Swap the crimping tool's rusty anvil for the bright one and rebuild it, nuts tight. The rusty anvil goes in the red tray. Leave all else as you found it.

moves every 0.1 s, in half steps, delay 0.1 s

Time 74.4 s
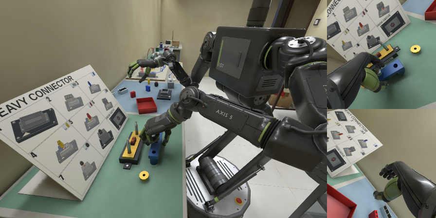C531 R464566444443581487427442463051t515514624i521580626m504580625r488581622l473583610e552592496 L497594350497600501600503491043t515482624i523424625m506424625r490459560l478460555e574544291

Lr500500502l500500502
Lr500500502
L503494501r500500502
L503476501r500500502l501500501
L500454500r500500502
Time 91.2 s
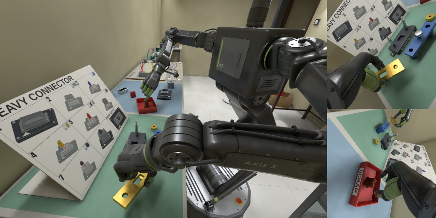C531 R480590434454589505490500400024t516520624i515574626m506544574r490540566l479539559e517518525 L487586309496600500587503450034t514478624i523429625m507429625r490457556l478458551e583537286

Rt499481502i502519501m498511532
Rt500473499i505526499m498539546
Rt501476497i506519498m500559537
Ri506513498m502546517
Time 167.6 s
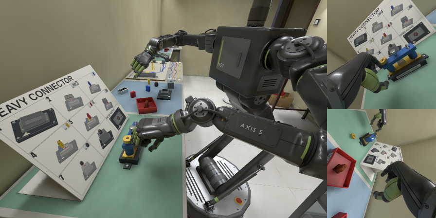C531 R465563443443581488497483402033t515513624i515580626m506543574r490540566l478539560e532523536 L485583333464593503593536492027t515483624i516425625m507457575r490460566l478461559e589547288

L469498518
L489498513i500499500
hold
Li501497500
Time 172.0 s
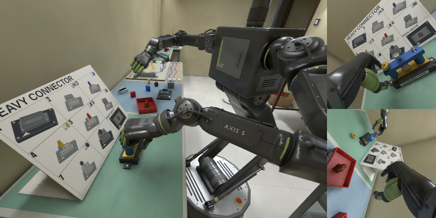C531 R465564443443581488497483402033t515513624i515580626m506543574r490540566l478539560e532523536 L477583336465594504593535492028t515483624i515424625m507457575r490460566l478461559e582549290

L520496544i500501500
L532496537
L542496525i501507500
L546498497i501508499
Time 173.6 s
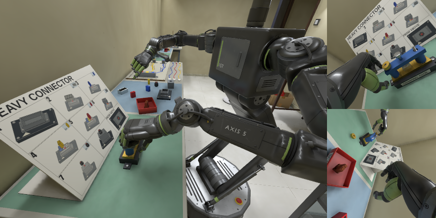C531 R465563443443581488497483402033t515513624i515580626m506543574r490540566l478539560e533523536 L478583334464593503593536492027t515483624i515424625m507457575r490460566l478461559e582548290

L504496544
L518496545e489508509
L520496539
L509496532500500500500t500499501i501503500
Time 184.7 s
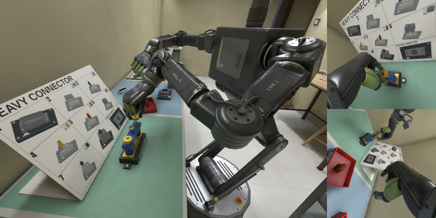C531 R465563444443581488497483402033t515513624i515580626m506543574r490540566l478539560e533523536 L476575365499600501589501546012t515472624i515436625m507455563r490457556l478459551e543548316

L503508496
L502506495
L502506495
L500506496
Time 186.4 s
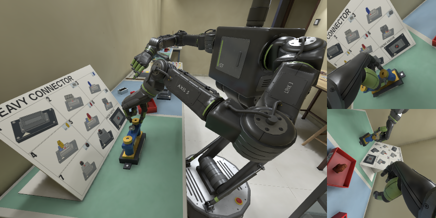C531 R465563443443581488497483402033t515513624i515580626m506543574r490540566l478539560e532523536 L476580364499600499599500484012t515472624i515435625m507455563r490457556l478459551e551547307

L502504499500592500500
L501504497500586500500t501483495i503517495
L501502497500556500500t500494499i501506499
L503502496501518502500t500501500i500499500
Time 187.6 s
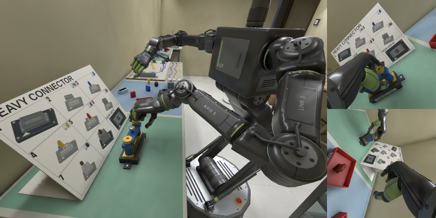C531 R465564444443581488497483402033t515513624i515580626m506543574r490540566l478539560e533523536 L480583365466594504593534490031t515483624i515417626m506456571r490460561l478460556e567559301

L536496519500498500500i500509500
L542500506500498500500i500510499r500499501
L543500474i500506499r500499501
L532500450i500499500r500499501
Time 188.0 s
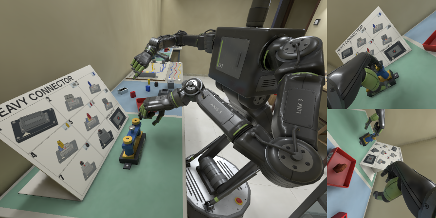C531 R465563444443581488497483402033t515513624i515580626m506543574r490540566l478539560e533523536 L488583368465594503593535492026t515483625i515426625m506456574r490460565l479461559e569563303

L500500443
L470500455r500500501e506474483
L456498488i500499500
L457498517
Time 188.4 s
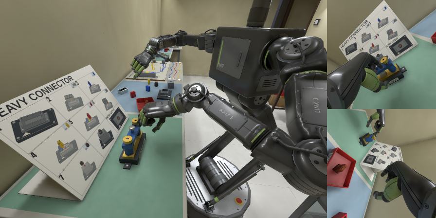C531 R465563443443581488497483402033t515513624i515580626m506543574r490540566l478539560e532523536 L486583358465594503593535493027t515483625i515425625m506456574r490460566l479461559e576558297

L473498534
L489498541
L508496546i502500500
L526494543i503505500
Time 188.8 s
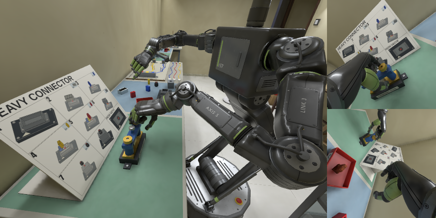C531 R465564443443581488497483401033t515513624i515580626m506543574r490540566l478539560e532523536 L480583363465594503593535494031t515483625i513418625m506456574r490460566l479461559e569560301

L540496535i503509500
L545498511i501511500
L546498476
L533500449i499500500e548476459
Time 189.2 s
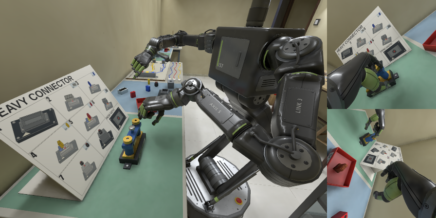C531 R465563444443581488497483402033t515513624i515580626m506543574r490540566l478539560e533523536 L488583368465594503593535492027t515483625i516425626m506456574r490460566l479461559e569563303

L500500443
L470498455i499498500
L457498490
L460498518
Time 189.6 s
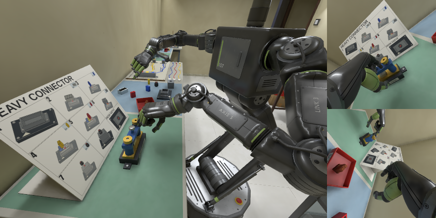C531 R465563443443581488497483402033t515513624i515580626m506543574r490540566l478539560e532523536 L486583358465594503593535493027t515483625i515424626m506456574r490460566l479461559e576558297

L473498534
L490496540i501498500
L509496548
L525494544i503505500
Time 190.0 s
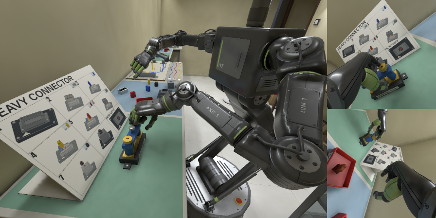C531 R465564443443581488497483401033t515513624i515580626m506543574r490540566l478539560e532523536 L480583363465594502594535494031t515483625i513418626m506456574r490460566l479461559e569560301

L540496535i503509500
L545498511i502511499
L546498476i500506499e534488471
L532500447i499500500
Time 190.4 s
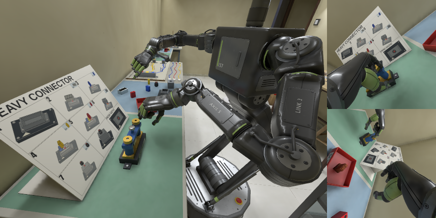C531 R465563444443581488497483402033t515513624i515580626m506543574r490540566l478539560e533523536 L488583369465594503593535492027t515483625i516426625m506456574r490460566l479461559e569563303

L499500441
L470500455
L459498489i500499500
L462498514
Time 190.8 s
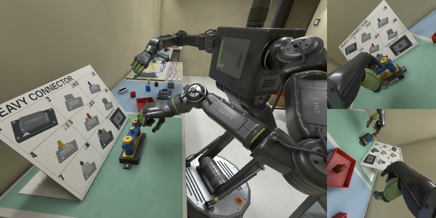C531 R465563443443581488497483402033t515513624i515580626m506543574r490540566l478539560e532523536 L486583358465594503593535493027t515483625i515425625m506456574r490460566l479461559e576558297

L479496516
hold
Li501497501
hold
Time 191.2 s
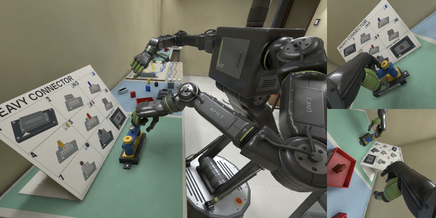C531 R465563443443581488497483402033t515513624i515580626m506543574r490540566l478539560e532523536 L482583359465594502593535493027t515483625i514425625m506456574r490460566l479461559e571559299

L501498511
L493498525
L494498538
L507496544
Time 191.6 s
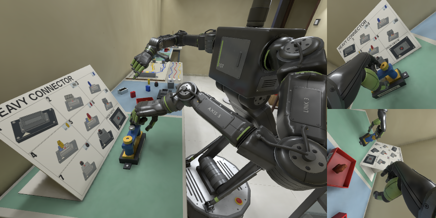C531 R465563443443581488497483402033t515513624i515580626m506543574r490540566l478539560e533523536 L480583361465594502593535494029t515483625i514420626m506456574r490460566l479461559e570560300

L524496539i502505499
L537498530i502507499
L544498509i501509499e514500492
L546498476
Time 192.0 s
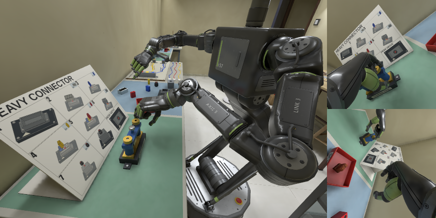C531 R465563444443581488497483402033t515513624i515580626m506543574r490540566l478539560e533523536 L485583369465594503593535492028t515483625i516423625m506456574r490460566l479461559e567563304

L533500449i499500500
L500500443
L470500455
L456498488
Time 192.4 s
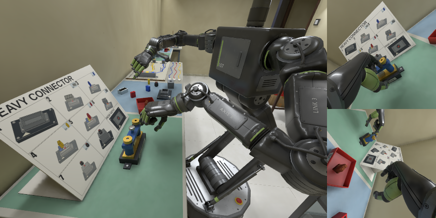C531 R465563443443581488497483402033t515513624i515580626m506543574r490540566l478539560e532523536 L488583359465594503593535493027t515483625i515424625m506456574r490460566l479461559e576559297

L461498520
L473498534
L490496540
L508496543
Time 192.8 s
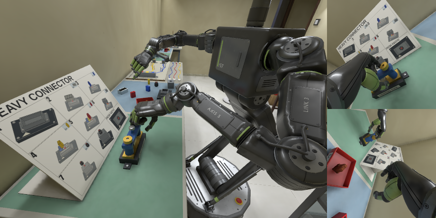C531 R465564443443581488497483402033t515513624i515580626m506543574r490540566l478539560e532523536 L480584361465594502593535493029t515483625i513421625m506456574r490460566l479461559e570560300

L525496541
L539496533i503508500e498506505
L545498511i502510500
L545498475
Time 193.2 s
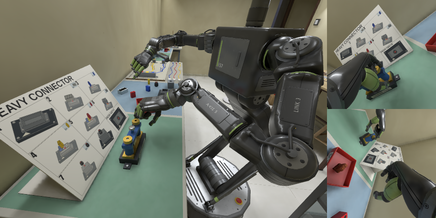C531 R465563444443581488497483402033t515513624i515580626m506543574r490540566l478539560e533523536 L485583369465594503593535492028t515483625i516423625m506456574r490460566l479461559e567562303

L533500449i499500500
L500500443i499498500
L470500455
L456498488
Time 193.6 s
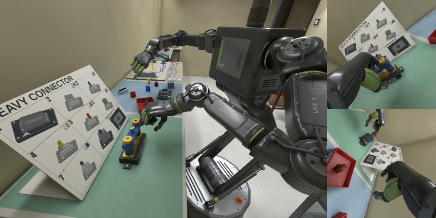C531 R465563443443581488497483402033t515513624i515580626m506543574r490540566l478539560e532523536 L488583359465594503593535493027t515483625i515425625m506456574r490460566l479461559e576559297

L460496518
L473498534
L490496540
L509496545i502500500
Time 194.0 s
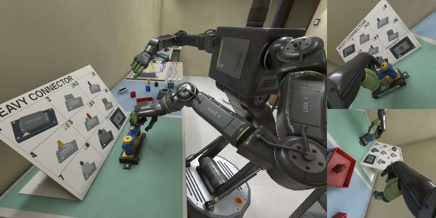C531 R465564443443581488497483402033t515513624i515580626m506543574r490540566l478539560e532523536 L480584361465594502593535493029t515483625i513422625m506456574r490460566l479461559e570560300

L525496541i502504500e488506511
L538496531i502507500
L544498509i501509500
L546500476
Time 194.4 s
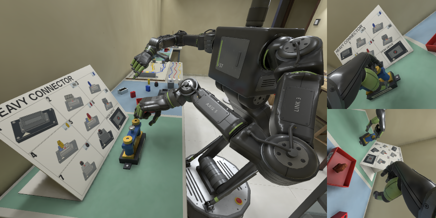C531 R465563444443581488497483402033t515513624i515580626m506543574r490540566l478539560e533523536 L485583369465594503593535492028t515483625i516423626m506456574r490460566l479461559e567562303

L533498449i500501500
L500500443i499499500
L470500455i499498500
L456498488
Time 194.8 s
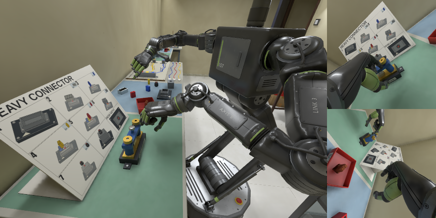C531 R465563443443581488497483402033t515513624i515580626m506543574r490540566l478539560e532523536 L488584359465594503593535493027t515483625i515425626m506456574r490460566l479461559e576559297

L460498518
L473498534
L490496540
L510496542i502501500
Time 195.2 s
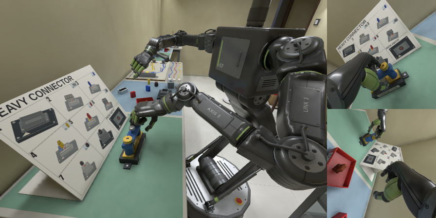C531 R465564443443581488497483402033t515513624i515580626m506543574r490540566l478539560e532523536 L480584361465594502593535493029t515483625i513421626m506456574r490460566l479461559e570560300

L526496538e488506511
L538496531i503508500
L544496509i502510499
L546500476i500507499
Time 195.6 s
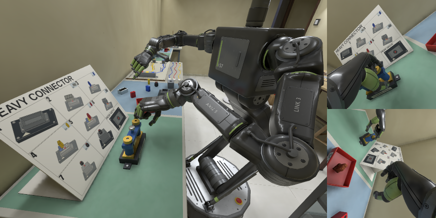C531 R465564444443581488497483402033t515513624i515580626m506543574r490540566l478539560e533523536 L485583369465594503593535492028t515483625i516423626m506456574r490460566l479461559e567562303

L533500449i499500500
L500500443
L470498455i499498500
L457498490
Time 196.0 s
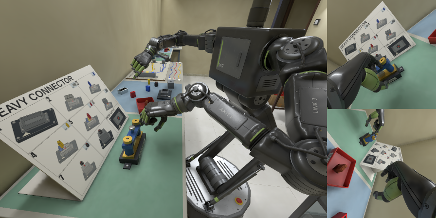C531 R465563443443581488497483402033t515513624i515580626m506543574r490540566l478539560e532523536 L488584359465594503593535493027t515483625i515425625m506456574r490460566l479461559e576559297

L462498514
L481498515
hold
Li501498501
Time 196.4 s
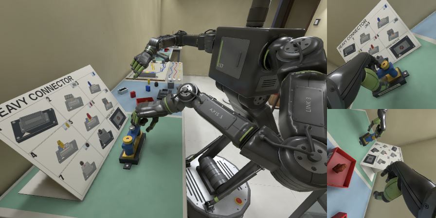C531 R465564443443581488497483402033t515513624i515580626m506543574r490540566l478539560e532523536 L481584359465594503593535493027t515483625i514425625m506456574r490460566l479461559e571559299

hold
L500498509
L495498524i501499500
L496498537i502499500
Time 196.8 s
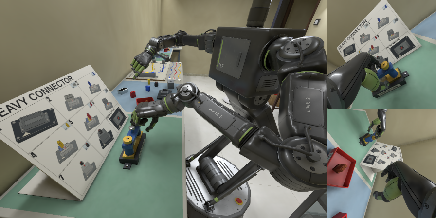C531 R465563443443581488497483402033t515513624i515580626m506543574r490540566l478539560e532523536 L481584360465594502593535493028t515483625i514423626m506456574r490460566l479461559e571559299

L508496543
L523496537i503505500e488506511
L537498530i502507500e499504503
L544498509i500508500
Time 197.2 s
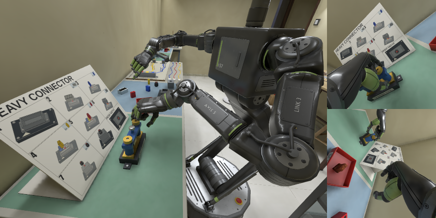C531 R465564444443581488497483402033t515513624i515580626m506543574r490540566l478539560e533523536 L482583368465594503593535493030t515483625i516419626m506456574r490460566l479461559e567561303

L545498475
L533500449i499500500
L500500443
L471498457
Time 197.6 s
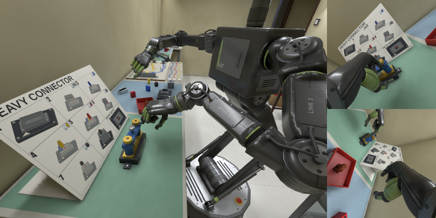C531 R465563443443581488497483402033t515513624i515580626m506543574r490540566l478539560e532523536 L490584362465594503593535492027t515483625i516425626m506456574r490460566l479461559e574560298

L457498490
L460498518
L472498532
L490498540i500498500
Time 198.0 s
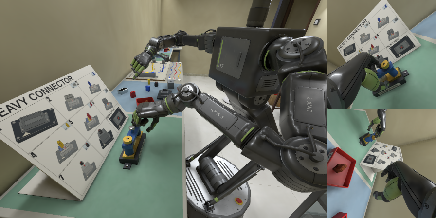C531 R465563443443581488497483402033t515513624i515580626m506543574r490540566l478539560e532523536 L481584360465594502593535493027t515483625i515425626m506456574r490460566l479461559e572559299

L509496545i501499500
L525496541i502504500e488506511
L538496531i502507499
L544496509i501509499
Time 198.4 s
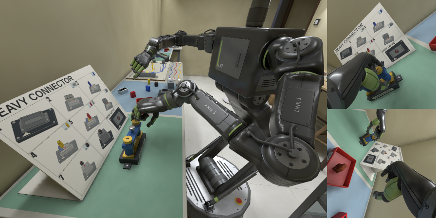C531 R465564444443581488497483402033t515513624i515580626m506543574r490540566l478539560e533523536 L482584368465594503593535493030t515483625i515418626m506456574r490460566l479461559e567561303

L546500476
L533500449i499500500
L500500443
L470498455
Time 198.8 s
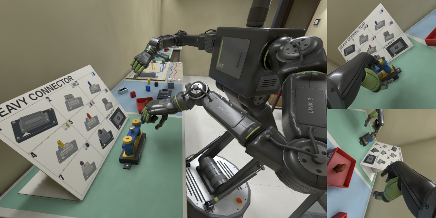C531 R465563443443581488497483402033t515513624i515580626m506543574r490540566l478539560e532523536 L490584362465594503593535492027t515483625i515425625m506456574r490460566l479461559e574560299

L456498488
L460498518
L473498534
L490496540
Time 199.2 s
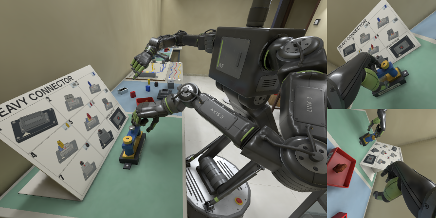C531 R465564443443581488497483402033t515513624i515580626m506543574r490540566l478539560e532523536 L481584360465594502593535493027t515483625i514425625m506456574r490460566l479461559e571559299

L510496542i502500501
L526496538
L538496531i503507500e500506504
L543498510i502510500e512500493
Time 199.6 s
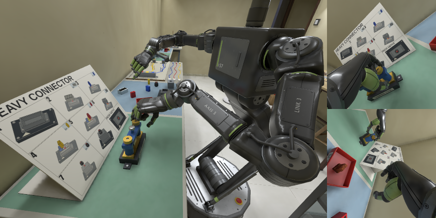C531 R465564444443581488497483402033t515513624i515580626m506543574r490540566l478539560e533523536 L482584368465594503593535493031t515483625i515417626m506456574r490460566l479461559e567562303

L546498476i500507499e537490472
L536500450i499501500
L502500442i499498500
L468500451
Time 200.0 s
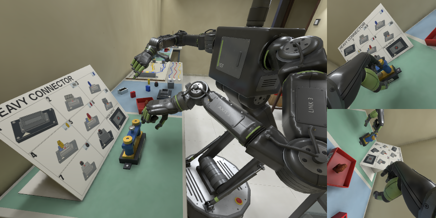C531 R465563443443581488497483402033t515513624i515580626m506543574r490540566l478539560e532523536 L490584362465594503593535492027t515483625i516426626m506456574r490460566l479461559e574560298

L450498480
L450498510
L470498533
L492498543
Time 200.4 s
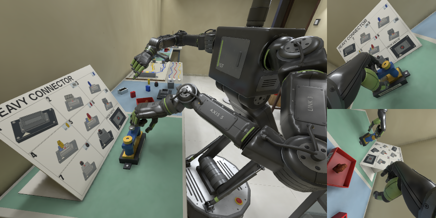C531 R465564443443581488497483402033t515513624i515580626m506543574r490540566l478539560e532523536 L480584359465594503593535492027t515483625i515424626m506456574r490460566l479461559e572558298

L512496542
L529496539
L540496530i501505499e500506504
L547498510i501508499
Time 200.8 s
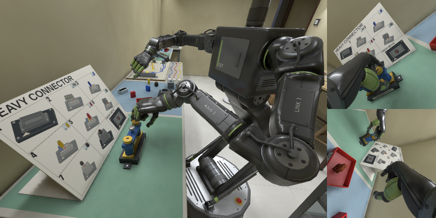C531 R465564444443581488497483402033t515513624i515580626m506543574r490540566l478539560e533523536 L482584368465594503593535493030t515483625i515418626m506456574r490460566l479461559e567562303

L547498474
L535500448i500501500
L502500442i499499501
L468498451
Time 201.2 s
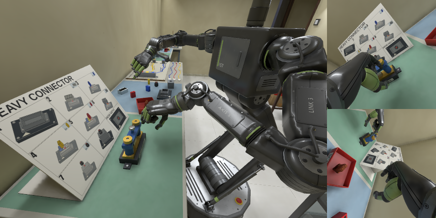C531 R465563443443581488497483402033t515513624i515580626m506543574r490540566l478539560e532523536 L490584362465594503593535492027t515483625i516425625m506456574r490460566l479461559e574560298

L450498480i500499500
L450498505
L471498509
L495498503498500501500
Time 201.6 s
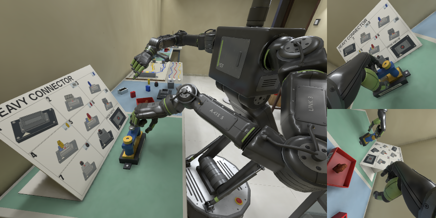C531 R465564443443581488497483402033t515513624i515580626m506543574r490540566l478539560e532523536 L480584358465594503593535492027t515483625i515424625m506456574r490460566l479461559e572558298

hold
hold
hold
L499498519
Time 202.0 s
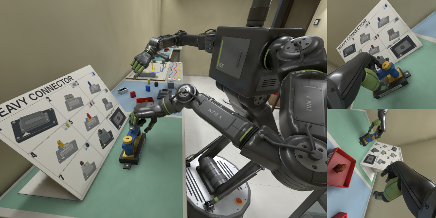C531 R465563443443581488497483402033t515513624i515580626m506543574r490540566l478539560e533523536 L480584358465594502593535492027t515483625i515424625m506456574r490460566l479461559e571558299

L499498539e472508520
L508498543
L519496542
L518496536i501506500
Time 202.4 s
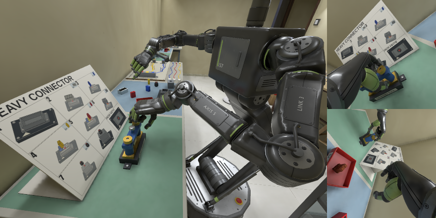C531 R465564443443581488497483402033t515513624i515580626m506543574r490540566l478539560e532523536 L480584366465594502593535493030t515483625i514419626m506456574r490460566l479461559e567560302

L503496526501494497500t500499500i501501500
L480494514502462487500t500493499i500504499m500500499r500500499
L462492501503428477500t501486498i501509499m500500497r500500497l500500498
L464490488507410471500t500499500i500502500m500501500r499500500l500499500e405504604
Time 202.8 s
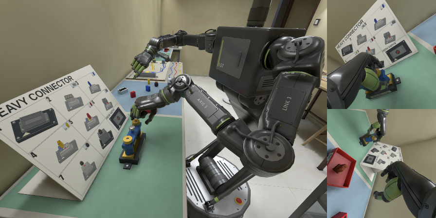C531 R465563443443581488497483402033t515513624i515580626m506543574r490540566l478539560e533523536 L478583370471596497595529511023t515479624i515424625m506456574r490460565l479461559e560563309

L475488480511410471500t500495499i500507499m500500499r500499499l500500499e421490592
L493488479511426478500t499506501i499499501m500500502r500500502l500500501
L504492482510442485500e466484542
L507494484512452489500e463442503
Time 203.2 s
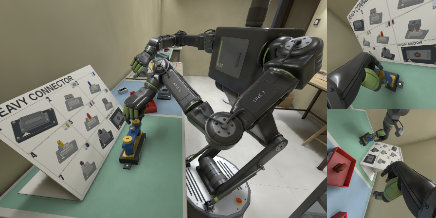C531 R465564444443581488497483402033t515513624i515580626m506543574r490540566l478539560e532523536 L475582367493600495575509565018t515476624i515429625m506457573r490460565l479461559e544563328

L506494485510458490500t500495500i500506500e459412480
L502496487505474493500t500494500e475438484
Li500507500e491478496
Lt500501500i500506500
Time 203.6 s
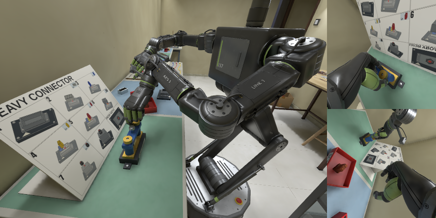C531 R465563444443581488497483402033t515513624i515580626m506543574r490540566l478539560e532523536 L476581364499600499557501582016t515475625i515433626m506457574r490460566l479461559e537550327

L503498498t500499500i500502500
Lt501493499i501507498m500500499r500500499
Lt501487497i502512496m500500497r500500497l501500497
Lt501483496i502515495
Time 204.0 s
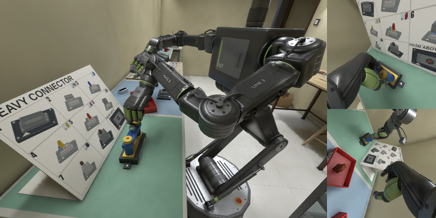C531 R465563443443581488497483402033t515513624i515580626m506543574r490540566l478539560e532523536 L476581364500600499557501582015t515475625i515434626m506456574r490460566l479461559e537550327

L502498499501510502500m500500497r500500497
L502498499500554500500t500484495i502516495m500500497r500500497l501500498
L503498498500598500500t500486496i502513496m500500497r500500497l501500498
L504498495498614501500t499485496i502515496m500500497r500500497l500500498e556480411
